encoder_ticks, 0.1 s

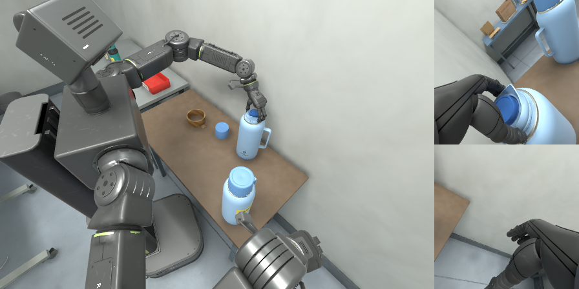R joints -62 71 90 126 87 -81 17, 358 -442 400, 0 0 -100, 100 0 0, 81, tips 13 -10 103, 18 89 104, 3 90 105, -11 90 102, -24 88 86. L joints 96 33 -103 81 118 -49 -37, 577 68 281, 0 1 -100, -27 96 0, 63, tips 13 -3 105, 20 -78 106, 5 -78 105, -8 -35 47, -18 -35 43. Torso joints 739. Base. Camera 186 -461 872, 24 58 -78, 93 -38 0
1337,2852,3072,3481,3041,1128,2240,81,13,-10,103,18,89,104,3,90,105,-11,90,102,-24,88,86,3142,2425,872,2968,3390,1486,1627,63,13,-3,105,20,-78,106,5,-78,105,-8,-35,47,-18,-35,43,739,0,0,2048

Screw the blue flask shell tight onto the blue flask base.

1336,2851,3069,3481,3039,1131,2239,81,13,-10,103,18,89,104,3,90,105,-11,90,102,-24,88,86,3083,2356,948,2805,3492,1289,1297,48,14,-38,99,19,-62,106,5,-60,102,-8,-35,47,-18,-34,44,740,0,0,2048
